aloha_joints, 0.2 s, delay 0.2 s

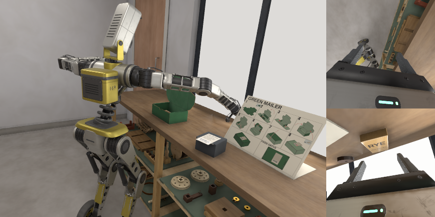R joints 84 65 -121 48 55 -25 -105, 526 -727 864, 51 -60 -61, 76 65 0, 90. L joints 93 79 -86 119 93 -95 101, 360 339 971, 0 0 -100, 87 -50 0, 94. Torso joints 392. Base. Camera -888 -793 1330, 85 43 -30, 46 -88 6
[1.623, 1.370, -1.507, 2.076, 1.632, -1.666, 1.755, 0.86, 1.466, 1.135, -2.114, 0.835, 0.954, -0.431, -1.837, 0.81, 0.392, 0.000, 0.000, 0.000]

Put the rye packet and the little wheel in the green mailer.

[1.623, 1.369, -1.507, 2.075, 1.632, -1.667, 1.755, 0.86, 1.381, 1.090, -2.108, 0.763, 0.951, -0.371, -1.792, 0.79, 0.392, 0.000, 0.000, -0.001]
